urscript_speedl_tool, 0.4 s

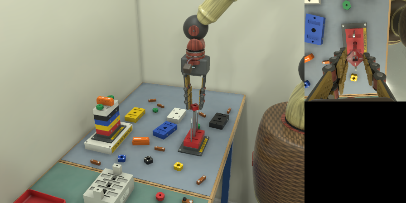R 132 520 1006, 1 100 1, 92 0 -39, 31. Camera 705, -2 45 89, 100 5 0

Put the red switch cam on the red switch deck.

speedl(in_tool([-0.003, 0.000, 0.023, -0.01, 0.01, -0.05]), a=5)
rq_move(212)
